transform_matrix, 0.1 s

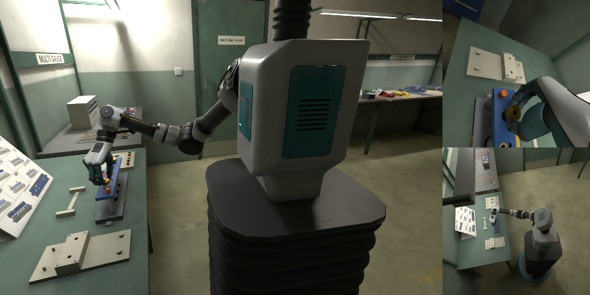R 489 -352 140, 0 0 -100, 39 92 0, 21, tips 15 29 124, 24 64 125, 7 66 125, -10 43 55, -22 42 51. Base. Camera 198 423 555, -16 -91 -38, -98 18 0
matrix: -0.922 0.387 -0.002 0.489 0.387 0.922 -0.003 -0.352 0.001 -0.003 -1.000 0.140; gripper: 0.021; thumb: 0.015 0.029 0.124; index: 0.024 0.064 0.125; middle: 0.007 0.066 0.125; ring: -0.010 0.043 0.055; little: -0.022 0.042 0.051
base: 0.000 0.000 0.000

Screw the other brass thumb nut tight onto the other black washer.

matrix: -0.922 0.388 -0.001 0.489 0.388 0.922 -0.002 -0.352 0.000 -0.003 -1.000 0.135; gripper: 0.006; thumb: 0.018 0.048 0.118; index: 0.022 0.054 0.122; middle: 0.006 0.056 0.122; ring: -0.010 0.044 0.055
